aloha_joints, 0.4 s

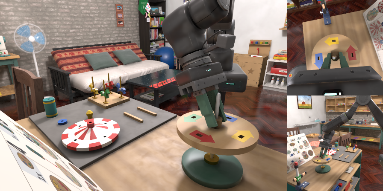R joints 7 54 68 34 49 98, 694 -35 129, 28 39 -88, 82 -58 0, 26. Torso joints 491. Base. Camera 1096 -72 325, -89 -29 -34, -30 95 -3
[0.118, 0.935, 1.180, 0.592, 0.858, 1.709, 0.23, 0.491, 0.000, 0.000, 0.000]

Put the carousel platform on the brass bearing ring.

[0.121, 1.023, 1.179, 0.640, 0.787, 1.637, 0.16, 0.491, 0.000, 0.000, 0.000]
